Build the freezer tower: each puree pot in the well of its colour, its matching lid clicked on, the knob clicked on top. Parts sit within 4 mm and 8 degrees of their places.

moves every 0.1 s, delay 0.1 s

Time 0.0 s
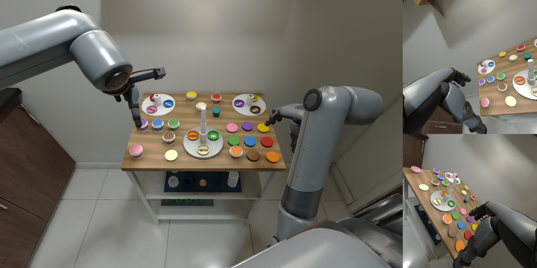C550 R564613342500600500461500592096t517487622i529606624m506607625r482607621e551623261 L457592347500600499538500408096t517513622i529394623m506393625r482393621e398539265 E478550

hold
B500500494
B500500480
R501500500 L501500500 B500500461
B500500446
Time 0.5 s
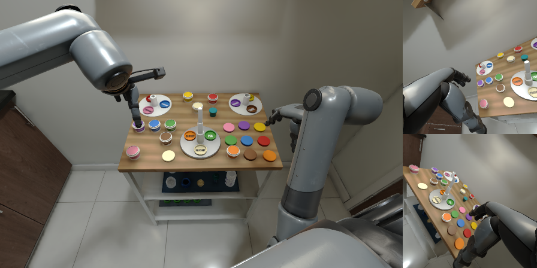C550 R565613342500600500461500592096t517487622i529606623m506607625r482607621e551623262 L457592347500600500538500408096t517513622i529394623m506393625r482393621e398539264 E478550

R504501500 L504500501 B500500440
B500500444
B500500455
B500500472
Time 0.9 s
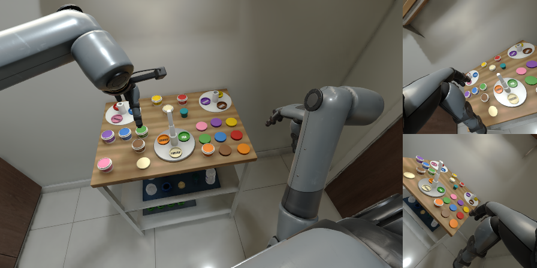C550 R565613342500600500461500592096t517487622i529606623m506607625r482607621e550623261 L457592347499600499538500408096t517513622i529394623m506393625r482393621e397539263 E478550

R496499499 B502500489
R496499500 L496500499 B509500496
B521500491
B534499482
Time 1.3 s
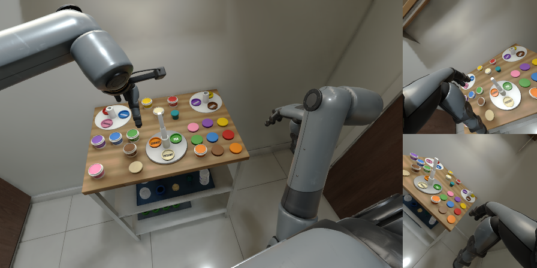C549 R564613342500600500461499592096t517487622i529606623m506607625r482607621e551624262 L457591347499600500538500408096t517513622i529394623m506393625r482393621e398539266 E478550

B545499474
R501503506 L501503507 B554499470
B559498468
R500500500 B560498466
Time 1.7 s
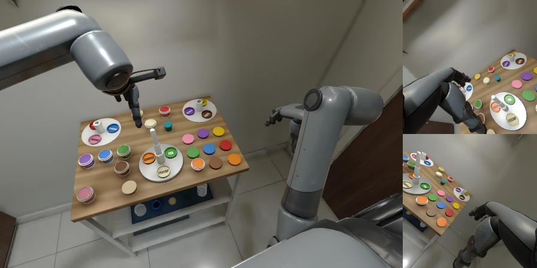C550 R565613342500600500461500592096t517487622i529606623m506607625r482607621e552623258 L457592347500600499538500408096t517513622i529394623m506393625r482393621e399539261 E478550

B557498469
B552499473
B544499476
B534499482
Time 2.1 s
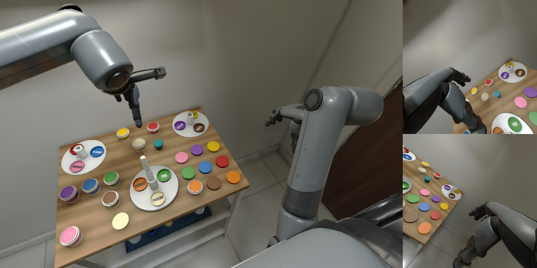C550 R565613341500600500461500592096t517487622i529606623m506607625r482607621e552623258 L457592347500600499538499408096t517513622i529394623m506393625r482393621e399539262 E478550

R500499498 L500498497 B521500489
hold
hold
R501497494
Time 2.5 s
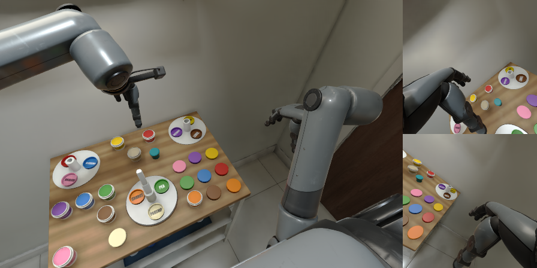C550 R564614341500600499461501592096t517487622i529606623m506607625r482607621e552623260 L457592347500600499538499408096t517513622i529394623m506393625r482393621e399539264 E478550

hold
hold
hold
L500501501
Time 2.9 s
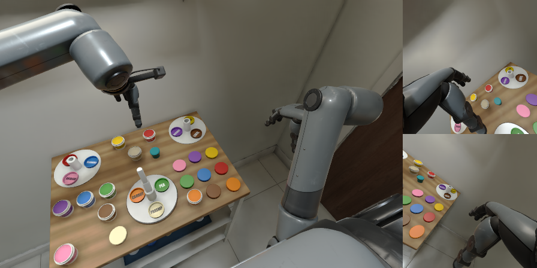C550 R564613342500600500461500592096t517487622i529606623m506607625r482607621e551623261 L457592347500600499538500408096t517513622i529394623m506393625r482393621e398539265 E478550

hold
hold
hold
R500501501 L500501501
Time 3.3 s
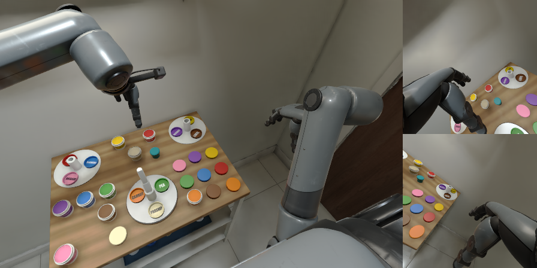C549 R564613342500600500461500592096t517487622i529606623m506607625r482607621e551624262 L457592347500600500538500408096t517513622i529394623m506393625r482393621e398539266 E478550

R500505501e500505500 L500505501e500505500
R500512500e500512500 L500512500e500512500
R500518499e500518500 L500518499e500518500
R500523500e499521498 L500523500e500521500
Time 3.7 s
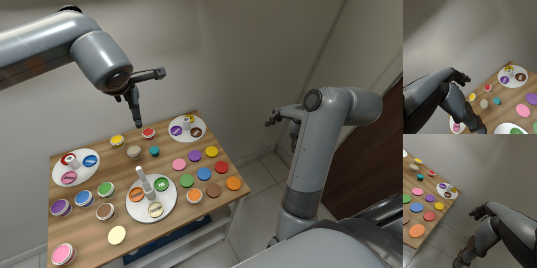C550 R564613342500600500461500592096t517487622i529606623m506607625r482607621e551622261 L457592347500600499538500408096t517513622i529394623m506393625r482393621e398538265 E478550

R500526500e499522496 L500526500e500523500
R500524500e500521498 L500524500e500523500
R500521500e500521499 L499522500e500521500
R500519500e500520501 L499519500e500520500
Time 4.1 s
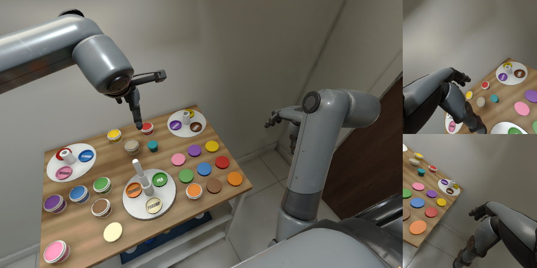C550 R564615342500600500461500592096t517487622i529606623m506607625r482607621e551622260 L457593347500600499538500408096t517513622i529394623m506393625r482393621e398539266 E478550

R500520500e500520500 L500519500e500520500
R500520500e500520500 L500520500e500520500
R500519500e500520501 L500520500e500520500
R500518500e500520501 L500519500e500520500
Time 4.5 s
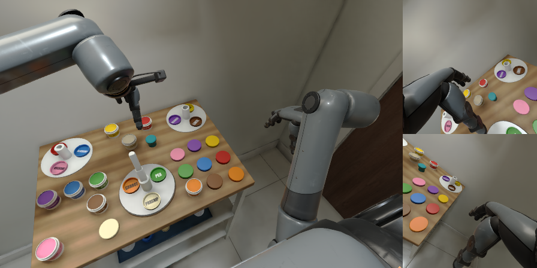C550 R564615342500600500461500592096t517487622i529606623m506607625r482607621e551623260 L457594347500600499538500408096t517513622i529394623m506393625r482393621e398539266 E478550

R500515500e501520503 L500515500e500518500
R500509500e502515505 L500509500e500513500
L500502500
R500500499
